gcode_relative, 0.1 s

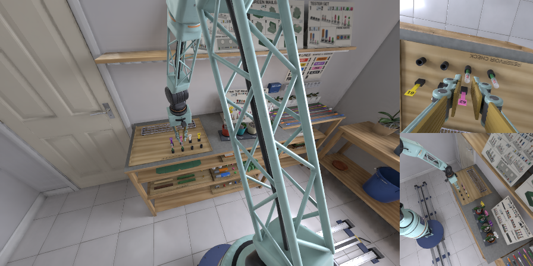R 721 149 149, 17 -1 -98, -4 100 -2, 21. Camera 62 190 744, 74 -18 -65, -24 -97 0

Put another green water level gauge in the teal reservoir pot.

G91 G1 X0.0 Y0.2 Z0.0
